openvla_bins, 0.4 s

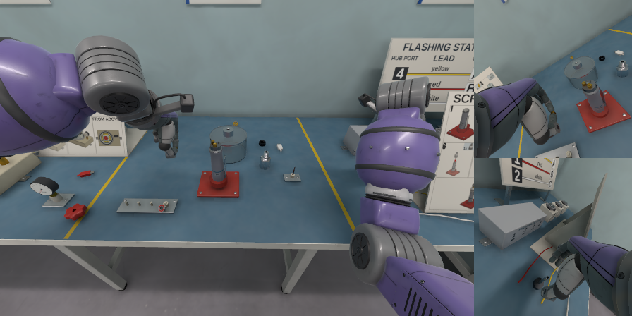R 415 15 498, 0 76 65, 99 -10 13, 54, tips 15 13 124, 24 81 125, 6 81 125, -10 40 66. L -147 -14 429, 1 77 64, 13 63 -76, 0, tips 18 -36 106, 19 -55 108, 7 -44 69, -10 -41 60. Base. Head 0 40. Camera 417, 0 -77 -64

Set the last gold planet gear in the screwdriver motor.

128 128 128 128 128 128 144 128 128 128 128 128 128 128 128 128 128 128 128 183 99 126 128 84 92 0 128 128 128 128 128 128 128 128 128 128 128 128 128 128 128 128 128
